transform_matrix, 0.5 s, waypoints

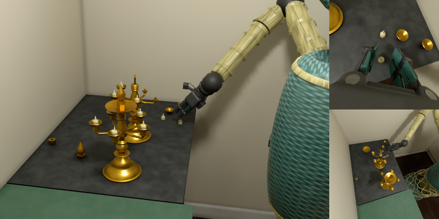R 657 -391 69, 62 -13 -77, -20 -98 0, 39. Camera 98 1031 772, 38 -83 -42, -90 -43 3
matrix: 0.756 -0.202 0.622 0.657 -0.157 -0.979 -0.127 -0.391 0.635 -0.001 -0.772 0.069; gripper: 0.039

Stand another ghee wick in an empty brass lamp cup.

matrix: 0.756 -0.201 0.623 0.668 -0.156 -0.980 -0.126 -0.394 0.636 -0.002 -0.772 0.039
